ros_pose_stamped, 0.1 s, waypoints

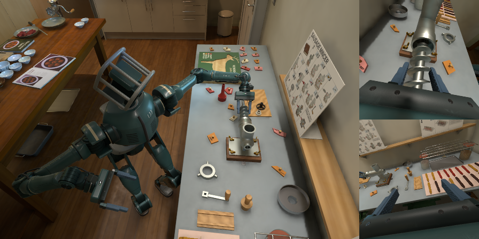R 432 -239 339, 66 64 -40, 70 -72 0, 110. L 331 569 141, 54 -56 -63, -72 -70 1, 52. Base. Camera 863 -304 1118, -55 41 -73, 64 77 -5
right_pose: {position: {x: 0.4320, y: -0.2388, z: 0.3392}, orientation: {x: -0.776, y: -0.315, z: -0.506, w: 0.207}}
right_gripper: {position: 0.1100}
left_pose: {position: {x: 0.3309, y: 0.5693, z: 0.1406}, orientation: {x: 0.831, y: -0.350, z: 0.398, w: 0.171}}
left_gripper: {position: 0.0525}
base: {forward: 0.0000, left: 0.0000, turn_left: 0.000}

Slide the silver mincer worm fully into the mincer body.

right_pose: {position: {x: 0.4318, y: -0.2395, z: 0.3393}, orientation: {x: -0.776, y: -0.315, z: -0.506, w: 0.207}}
left_pose: {position: {x: 0.3388, y: 0.5604, z: 0.1425}, orientation: {x: 0.829, y: -0.350, z: 0.401, w: 0.172}}
left_gripper: {position: 0.0425}
base: {forward: -0.0001, left: 0.0000, turn_left: 0.000}
